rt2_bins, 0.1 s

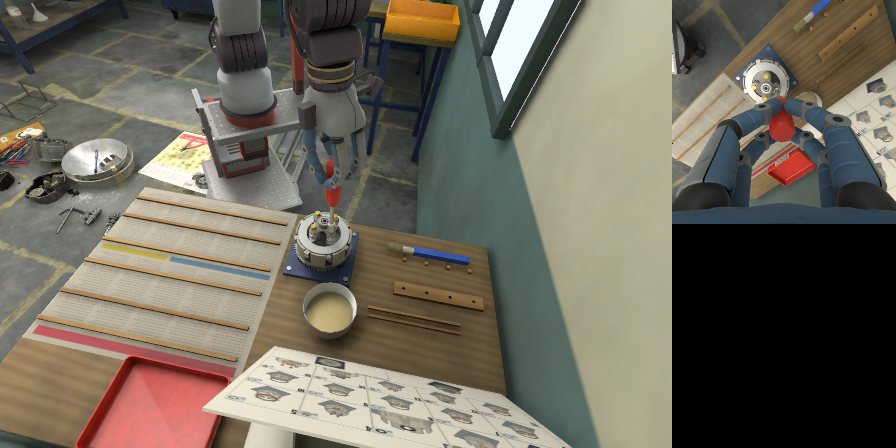R 870 10 273, 9 5 -100, 96 28 10, 1, tips 19 -9 147, 18 8 146, -18 8 146, -18 -9 147. Camera 1223 -175 626, -56 31 -77, 43 90 5

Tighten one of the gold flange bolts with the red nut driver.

0 128 127 127 127 128 85 255 128 128 128 128 128 128 128 128 128 128 128 128
